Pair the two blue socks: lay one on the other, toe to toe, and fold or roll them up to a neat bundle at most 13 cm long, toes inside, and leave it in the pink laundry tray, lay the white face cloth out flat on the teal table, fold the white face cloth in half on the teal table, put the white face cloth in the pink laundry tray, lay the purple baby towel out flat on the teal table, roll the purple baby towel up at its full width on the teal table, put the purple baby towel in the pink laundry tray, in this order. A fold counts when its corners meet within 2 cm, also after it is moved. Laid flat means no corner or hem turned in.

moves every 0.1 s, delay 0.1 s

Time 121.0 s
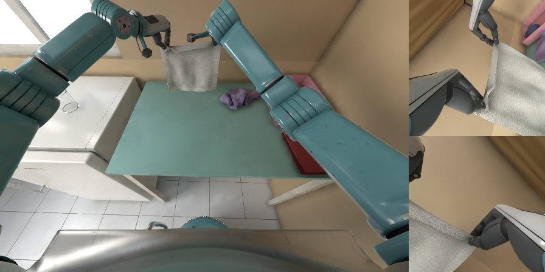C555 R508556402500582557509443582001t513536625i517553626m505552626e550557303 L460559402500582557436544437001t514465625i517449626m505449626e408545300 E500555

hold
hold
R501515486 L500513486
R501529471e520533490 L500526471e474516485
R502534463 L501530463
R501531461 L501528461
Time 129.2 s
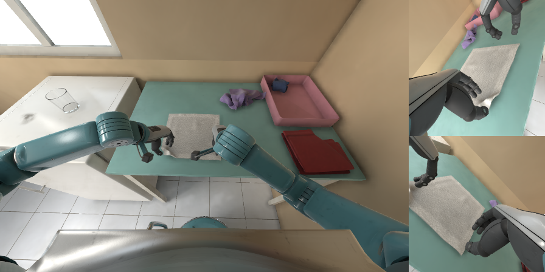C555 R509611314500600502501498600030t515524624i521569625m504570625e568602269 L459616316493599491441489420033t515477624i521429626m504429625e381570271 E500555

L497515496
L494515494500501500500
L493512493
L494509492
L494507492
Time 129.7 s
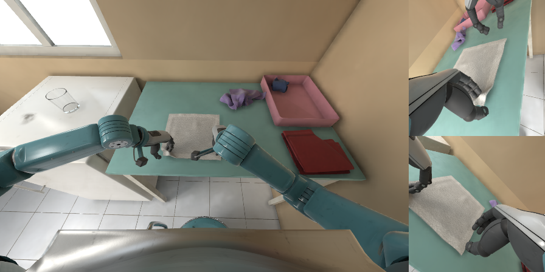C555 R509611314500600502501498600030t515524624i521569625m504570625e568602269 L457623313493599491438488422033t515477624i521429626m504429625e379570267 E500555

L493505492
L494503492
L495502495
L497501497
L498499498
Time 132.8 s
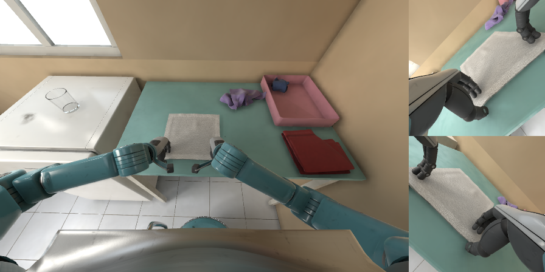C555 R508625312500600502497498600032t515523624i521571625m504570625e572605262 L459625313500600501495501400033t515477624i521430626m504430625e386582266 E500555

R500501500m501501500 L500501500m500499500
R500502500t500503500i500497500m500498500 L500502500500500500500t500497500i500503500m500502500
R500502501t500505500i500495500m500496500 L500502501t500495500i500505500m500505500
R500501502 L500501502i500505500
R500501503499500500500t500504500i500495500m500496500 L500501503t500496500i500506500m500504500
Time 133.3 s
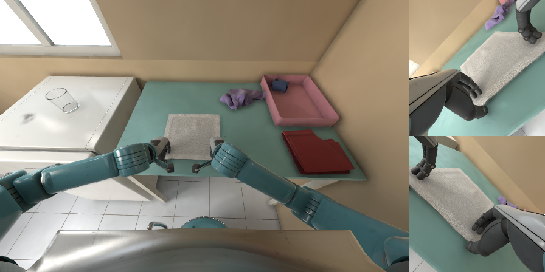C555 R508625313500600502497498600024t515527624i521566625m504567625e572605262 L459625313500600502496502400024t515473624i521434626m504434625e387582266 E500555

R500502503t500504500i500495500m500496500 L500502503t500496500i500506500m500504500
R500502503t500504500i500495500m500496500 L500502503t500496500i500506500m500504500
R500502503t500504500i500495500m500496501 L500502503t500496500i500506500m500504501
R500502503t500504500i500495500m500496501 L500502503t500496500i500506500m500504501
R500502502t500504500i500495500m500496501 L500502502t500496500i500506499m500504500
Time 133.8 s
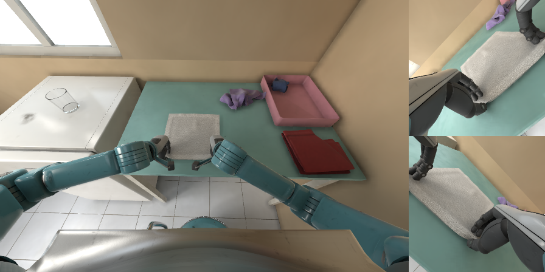C555 R508625314499600502497498600013t515532624i521560625m504560625e572605263 L459625315500600502496502400013t515468624i521441626m504440625e387582267 E500555

R500503501t500504500i500495500m500496500 L500503501t500496500i500507499m500505500
Rt500504500i500494500m500495500 Lt500495500i500506500m500505500
Rt500505500i500494500m500495500 Lt500495500i500505500
Rt500505500i500494500 Lt500494499i500506499m500504500
R500503499t500507499i500498499m500495500 Lt500497499i500507498m500505500
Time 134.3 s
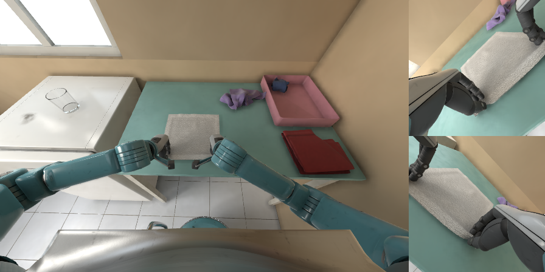C555 R508625315499600502497498600004t515535625i521554627m504554625e572605263 L459625315501600502496502400006t515466625i521447626m504445625e387582267 E500555

R500503499t500503499m500495500 Li500503499m500505500
Rm500495500 Lm500505500
L499503499t500493498i499504498m500501499
Rt501511497i499493498m500498498 Lt501486496i499509497m500502498
Rt501519494i499489496m500496497 Lt502478493i498513495m500504497
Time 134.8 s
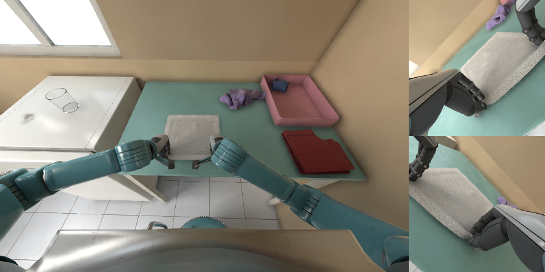C555 R508625315499600502497498600002t515535625i521554626m504551626e572605263 L459625315501600502496502400003t515467625i521448626m504448625e387582267 E500555

Rt502524491i498485494m501494496 Lt502476492i498515494m500506497
hold
hold
hold
R501501501 L498501501m501505498
R501492505 L498492505
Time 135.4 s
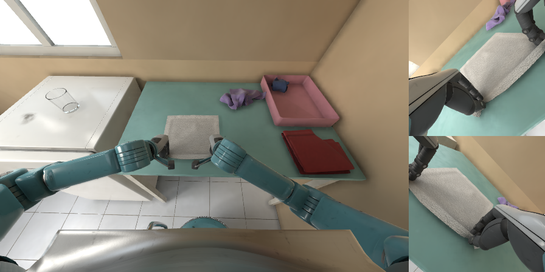C555 R507625315499600502497498600001t514537625i519554626m505551625e571605263 L459625315501600502495502400000t514464625i517448626m504450624e387582267 E500555

R501481510 L498481511t503478492i503516494
R501472516499499499500 L499473516499499501500
R500469521499498499500 L499470520499498501500i500516493m501506497
R500470526499498500500e494482528 L500470524499498500500t502481492
R500472529499498500500e500476533 L501472527499498500500t503486494i495508496
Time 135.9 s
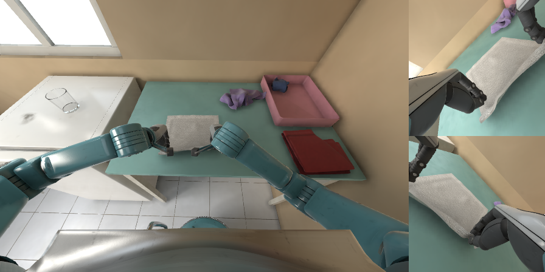C555 R508613322500600500495500600001t514537625i519554626m505552625e568599273 L458614322500600500497500400000t514456622i525456624m505452624e390577274 E500555

R500477533e502474532 L501477531
R500484536e503473528 L500484534
R500492538e501478521 L500492536i496508496
R501499539e501480517 L500500536i496508496
R500508539e501482515 L501508535
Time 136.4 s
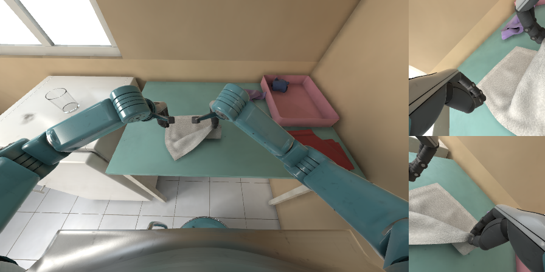C555 R508605341501600499494501600001t514537625i519554626m505552625e568586287 L459605340500600499499499400000t514455622i523453624m505452624e396573283 E500555

R501515537 L500515534t502494498i497505498m500502499
R501522533 L500522531t501502501i499500500m499499501
R500527530 L500527527t501503501i500499500m499499501
R500531527 L500531524t501503500m499499501
R500531522 L500531520
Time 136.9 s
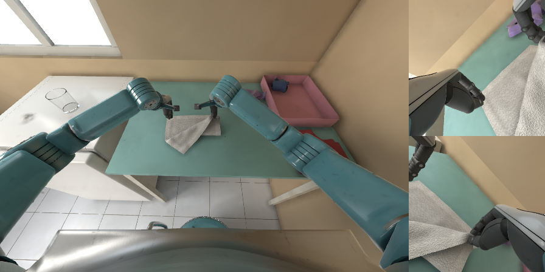C555 R508615360500600499494501600001t514537625i519554626m505552625e565583291 L459615357500600499499499400000t513457623i522450625m504450625e403576287 E500555

R500521512 L500521511
L500508503
L500501500
R500501500
hold
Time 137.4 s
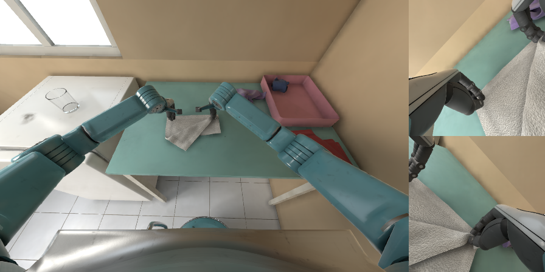C555 R508622364500600500494500600001t514537625i519554626m505552625e563583290 L459622361500600500499500400000t513459622i522450625m504450625e405577287 E500555

Lm500501500
R500500499500498500500 L500497499e498496502
R500500499500492500500 L503483494t501505501i501495501m500495500e496492503
R500500500500487500500 L506470488500498500500t501515502i501485502m500488501e496490504
R500500500500487500500 L511474482500493500500t501520501i501479501m500479500
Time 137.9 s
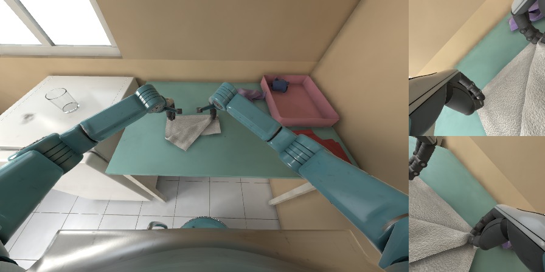C555 R508622364500600500486500599001t515537625i519554626m505551625e565583290 L460617359500600500499500400000t514461623i523448626m503448625e404575287 E500555

R500500500500489500500 L514487478500487500500t500517501i500483501m501485500
R500500501500491500500 L518496475501483500500i499488499m501487499
R500500501500493500500 L520500472501482501500t500504500
R500500500500493501500 L521502471501482501500t501501500i498498499m500496500
R501500500500492501500 L520502472501482501500t501500500
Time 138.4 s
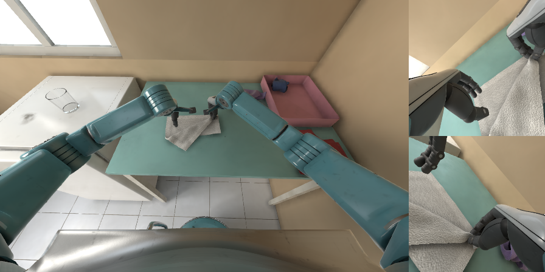C555 R508622364500600500467500595001t515537625i519554626m505551625e568582290 L470612345499600502529502404038t514480624i522427626m504427625e412580289 E500555

R501500500500492500500 L520503471500482500500
R500500500500493500500 L522502472500482500500e524494512
R500500500500494500500 L522502473500484500500e515460530
R500500500500494500500 L517501477500485501500e514444535
R500500500499495500500 L508501483500488501500e514456524
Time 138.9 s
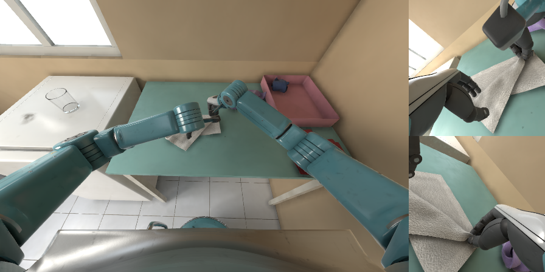C555 R508622364500600500456500590001t515537625i519554626m505551625e569581291 L480613331499600503555503416038t515480624i521427626m504426625e423570298 E500555

L503501492e508479511
L500501498499498500500
L500500501
hold
hold
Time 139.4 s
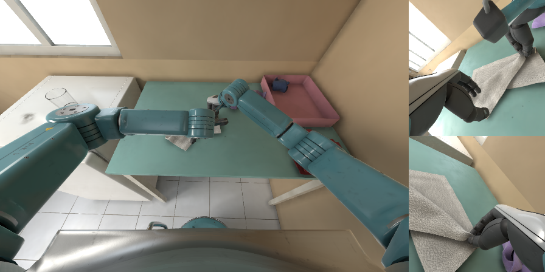C555 R508622364500600499453501588001t515537625i519554626m505551625e570581291 L481613328498600503562504421038t515480624i521427626m504426625e426564301 E500555

hold
R500501500 L499513500e499497501
L498526501500501500500e500494502
L498529501e501495502
L499523501e502500500
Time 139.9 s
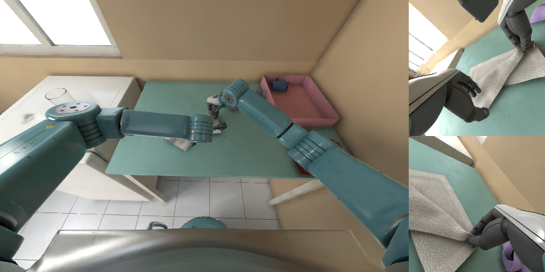C555 R508622364500600499453501588001t515537625i519554626m505551625e570581291 L481622328498600503561504421038t515480624i521427626m504426625e426563301 E500555

L500514500
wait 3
L500501500
L500502500
Lt500495500i500506500m500505500
L499502501499500500500
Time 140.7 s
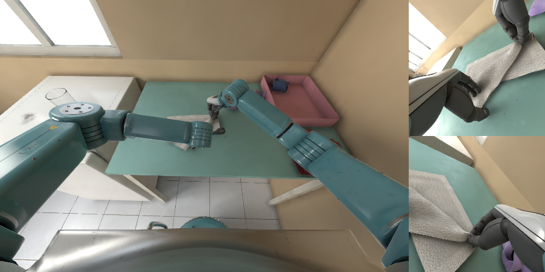C555 R508622364500600499453501588001t515537625i519554626m505551625e570581291 L481625329498600503561504421037t515479624i521428626m504427625e426564301 E500555

L498502502t500495500i500506500m500505500
L498502502t500496500i500506500m500505500
L498502502t500496500i500506500m500505500
L498502502i500506500m500505500
L498502502t500496500i500507499m500505500
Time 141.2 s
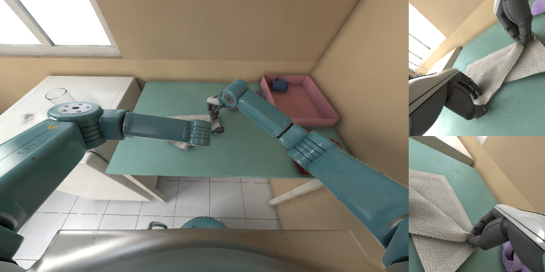C555 R508622364500600499453501588001t515537625i519554626m505551625e570581291 L480625330498600503561504421021t515472624i521437626m504436625e425563301 E500555

L498503502t500496500i500507499m500504500
L498503502t500496500i500506500m500504500
L498503502t500496500i500505500m500504500
Lt500496500i500505500m500504500
Lt500495500i500505500m500504501
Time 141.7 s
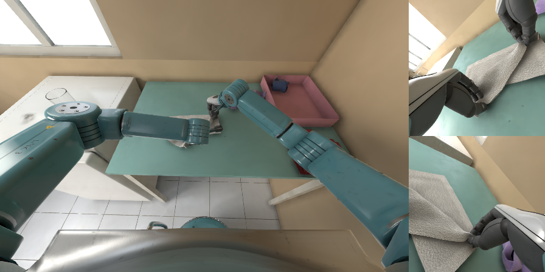C555 R508622364500600499453501588001t515537625i519554626m505551625e570581291 L479625331498600503561504421008t515467625i521445626m504443625e425563301 E500555

Lt500495500i500505500m500504501
Lt500494500i500501500m500504501
Lt500493499m500506499
Lt500492499m500506499
Lt500496499i500503499m500502499
Lt500488496i500509497m500504498
Lt501481493i499514495m500507496
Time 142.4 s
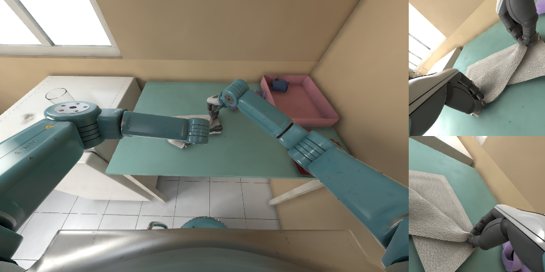C555 R508622364500600499453501588001t515537625i519554626m505551625e570581291 L479625331498600503561504421003t516464625i521447626m504447626e425563301 E500555

Lt502476491i499516494m500508496
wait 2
Lm501507497
L500503500
L499497500500507500500
R500500500501500500500 L497489501500514500500
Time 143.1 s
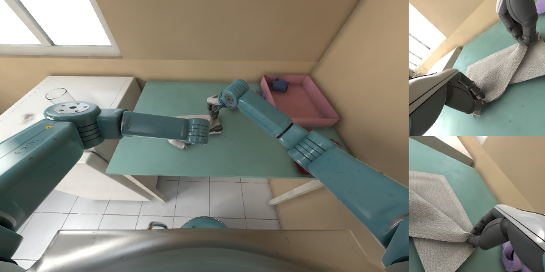C555 R508622364500600499453501588001t515537625i519554626m505551625e570581291 L479625331498600503560503420001t517464625i524449626m503448625e423562301 E500555

L494482505499518500500
R500500500500501500500 L493478508499519499500
L490477515498518499500
R500501500499501499500 L486477522497518499500e473474496
R500500500498504499500 L483481527496516499500
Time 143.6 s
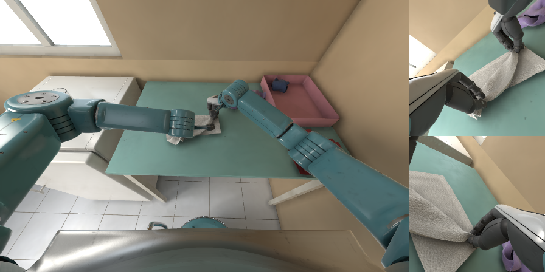C555 R508622364500600500454500589001t515537625i519554626m505551625e569581291 L475615336499600501531501405000t518464625i524449626m504450625e410551300 E500555

R499500501497508499500 L482488531496514499500
R499500501496511498500 L483497533495511498500
R500500501496513498500 L483506533494509499500
R500500501496514499500 L484513531494508499500
R500500501496514499500 L486519527495506499500
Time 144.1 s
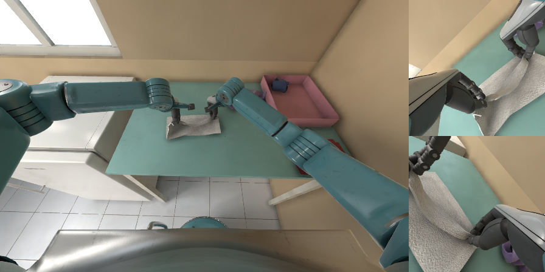C555 R508622364502600492474508596001t515537625i519554626m505551625e564580292 L465613354501599490508490401000t518464625i524449626m504451624e404548298 E500555

R500500501496513499500 L489522521495504499500
R500499500496512499500 L492522516496503500500e509506503
R501500500497508499500 L496515509
R500500500
R500500500 L500501500
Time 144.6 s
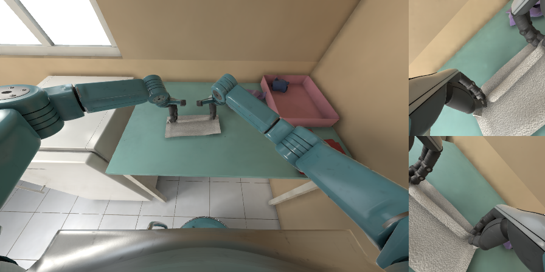C555 R508622364501599486490514599001t515537625i519554626m505551625e560579294 L461622361501599484503484401000t518464625i524449626m504451624e407551299 E500555

hold
R500500500
R500500497
R501500493 L500500501
R501500491e509503498 L500500502
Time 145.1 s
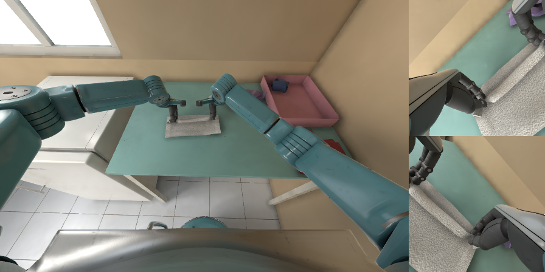C555 R508622363502599487490514599001t515537625i519554626m505551625e561580293 L461622361500599484503484401000t518464625i524449626m504451624e407551299 E500555

R501501490m500494497e508503498 L500500502
Rt502517494i501491496m500498498 L500500502t499482493i497508496m501500499
R500500499501500500500t501502498i502503499m499508500 L500499502502500500500t498497497i498496499m500490500
R500499502502500500500t501490499i502515500m499515500 L500500502t498509499i498485500m500482501
R500500502502500500500t500486500i501515500m499516500 L499500502502501500500t498513499i499483500
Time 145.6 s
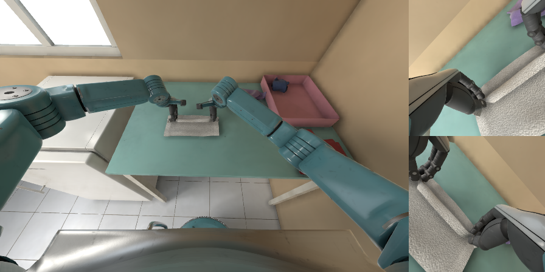C555 R508621361502599488490512599006t515537624i521558625m504559625e563580292 L461622362500599486503486401006t516464624i522444625m504442624e407551299 E500555

R500500502502499501500t500486500i500513500m500512500 L500500503503501500500t499514500i498484500m500487501
R499499502t500493500i500505500m500505500 L500500502503500500500t500507500i499493500m500494500
R499498503502500500500t500498500i500501500 L500498503503500500500t500502500
R499496505503500500500t500499500i500501500m500501500 L499496504503500500500t500501500m500499500
R499487505504500500500t500495500i500504500m500505500 L499487505504500500500t500504500i500496500m500495500
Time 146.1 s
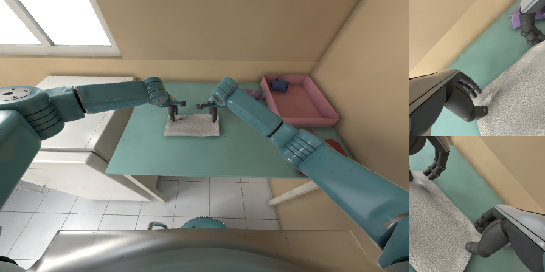C555 R508621362501600492490508599031t515524624i521570625m504570625e563580292 L461621364500600491502491400031t515476624i521430625m504430625e406551298 E500555

R500476504505500501500 L500477504505500500500
R501474488505500501500 L501474488506500500500
R503478467505500500500 L502478466506500500500e478489490
R504486452507500500500 L503484452506500501500e476493487
R504493447507500501500 L503492448507500501500e479500487
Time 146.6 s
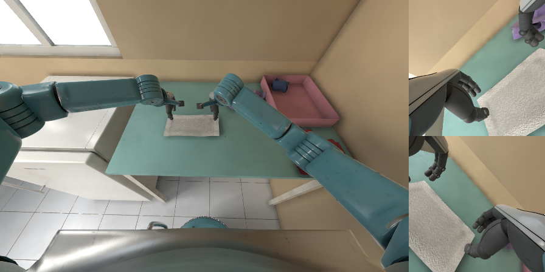C555 R509610352500600503489497599040t515519624i521574625m504575625e571583289 L462610354500600503502503400039t515480624i521426625m504425625e398547295 E500555

R503499462504500501500 L503498463505500500500e487502492
R501500484 L501501484
L500501498
hold
R500501500 L500501500
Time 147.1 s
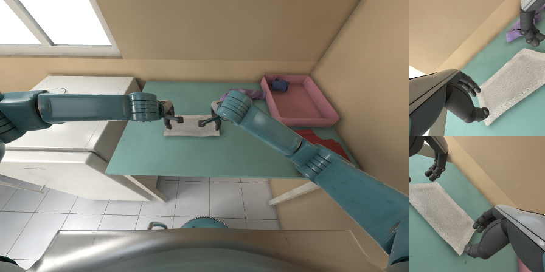C555 R510609342499600507490493599040t515519624i521574625m504575625e575587285 L462609344500600507502507400039t515480624i521426625m504425625e394547292 E500555

R498513502501503500500 L497513498500502500500
R494529504502505499500 L492528497501504500500
R494531503501505499500 L491531497501504500500
R497524502501503500500e497505494 L494524498
R499519501 L498519499
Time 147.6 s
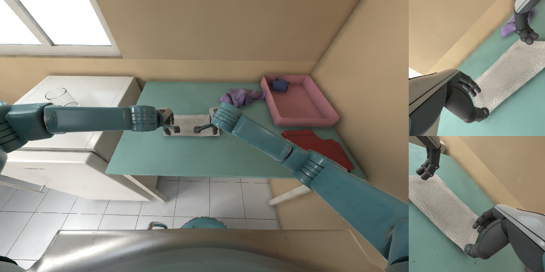C555 R508620344500600508496492600040t515519624i521574625m504575625e573591282 L460620343500600508498508400039t515480624i521426625m504425625e392553290 E500555

R500517500 L500517500
R500511500 L500511500
L500504500
hold
hold
hold
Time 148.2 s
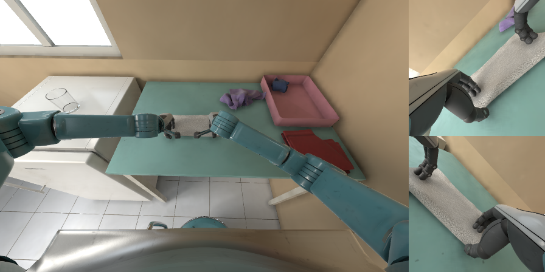C555 R508625344500600509496491600040t515519624i521574625m504575625e573592281 L459625343500600508498508400039t515480624i521426625m504425625e393556290 E500555

hold
R500501500 L500501500m500501501
R500502500 L500502500
R500502501t500504500i500496500m500496500 Lt500496500i500504500m500504500
R500502502i500495500m500495500 L500502502i500505500m500506500
R500502503t500504500i500495500 L500502503
R500503503t500503500i500495500m500495500 L500501503t500497501i500505500m500505500
R500503503t500503500i500495500m500496500 L500502503t500497501i500505500m500505500
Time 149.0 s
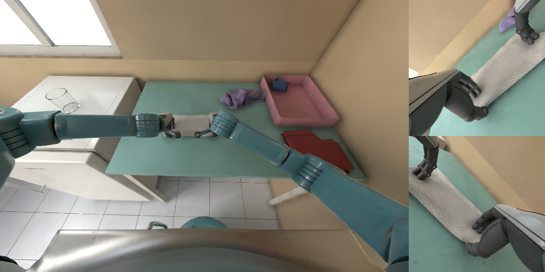C555 R508625345500600509496491599032t515523624i521570625m504570625e572592281 L459625344500600509498509400031t515477624i521431625m504431625e393556290 E500555

R500503503i500495500m500496500 L500503503t500497500i500505500m500505500
R500503503t500503501i500495500m500496501 L500503503t500495500i500505500m500505500
R500503503t500504501i500495500m500496501 L500503503t500494500i500505500m500505500
R500504503t500504500i500495500m500496500 L500503503i500505500m500505500
R500504503t500507500i500494500m500495500 L500504502t500494500i500505500m500505500
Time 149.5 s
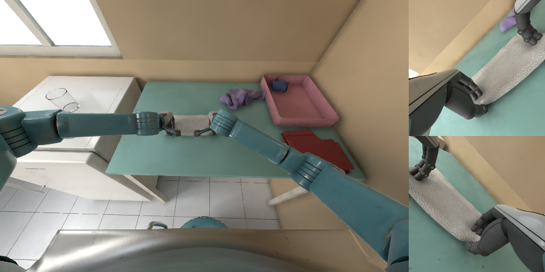C555 R508625347500600510496490599023t516525625i521563626m504564625e572592282 L459625346500600509498509400019t515472625i521438625m504437625e394556290 E500555

R500504503t499507499i500494500m500495500 L500504502t500494499i500505500m500505500
Ri500494500 Lt500493499i500506500m500505500
Rt500507499i500493499m500496500 L499504500t499493499i500506500m500505500
Ri500493499m500495500 Lt499498500i500507500m500501500
R501504499t500502499i500498499 Lt499498499
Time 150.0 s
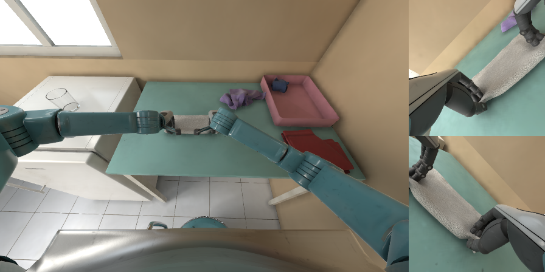C555 R507625348500600510496490599012t515530625i522556626m504558625e571591282 L459625347501600509498509400012t516469625i521443627m504441626e394556291 E500555

R501504499m500498500 Lt500489497i500507497m501505498
Rt501510498i499493498m500498499 Lt501481495i499512495m501507498
Rt502518495i499488496m501496498 Lt502475492i499515493m501509497
Rt502524493i498484494m501494497
Rt502521493
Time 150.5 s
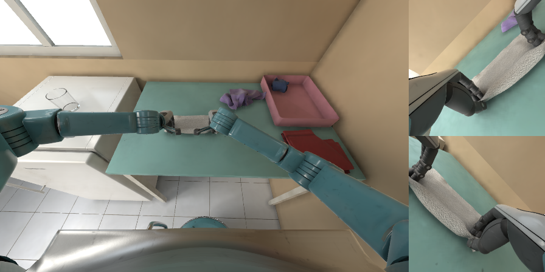C555 R507625348500600510496490599007t515533624i521554626m504556624e571591282 L459625347501600509498509400007t516466625i521445626m505443626e394556291 E500555

hold
hold
R501488505 L500489503m500508496
R501473510t503520493 L500474509
R501463515502500500500 L500464515502500500500t501479492
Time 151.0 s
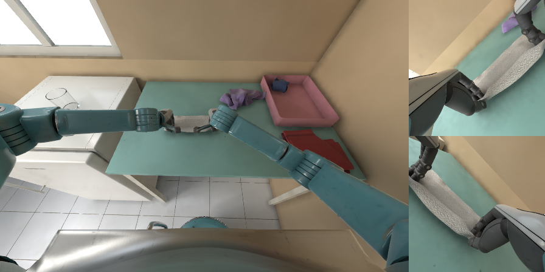C555 R507618350500600509496491600005t514534624i519554626m505555624e571589284 L459618350501600509498509400005t516465625i521445626m505446625e394553291 E500555

R500461517504500500500 L500461517504500501500
R500460521507500500500 L500459521507501501500e500480504
R500459525510501500500 L501459526510501500500e501481504
R500458527511501500500m500495498 L501459528512501500500e502485503
R499458527511500500500i500485494 L501459528512501500500e503487503
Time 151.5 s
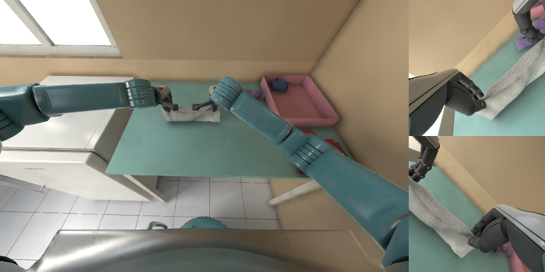C555 R507598362500597522497478597005t514535624i519555626m505555624e568580292 L460598361500597523497523403004t516464624i522444626m505445625e394544293 E500555

R499458527512500500500 L500459528512501500500e504487504
R500462525511501500500 L501462526511500500500
R500476516507501500500 L501476517507500500500
R500492505503500500500m500494498 L500491506
hold
